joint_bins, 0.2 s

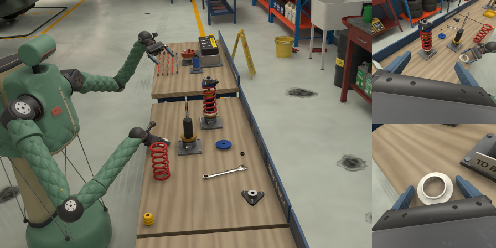R joints 45 29 -61 119 -128 55 5, 657 136 755, 29 77 -57, 94 -35 0, 103. L joints 5 64 38 126 -87 78 -13, 587 526 1111, 74 -45 -50, -59 -79 -16, 110. Torso joints 508. Base. Camera 1389 -1640 1825, -27 85 -45, 96 27 -7

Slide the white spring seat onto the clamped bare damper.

128 128 128 128 128 128 128 183 128 128 128 128 128 128 128 255 128 128 128 128
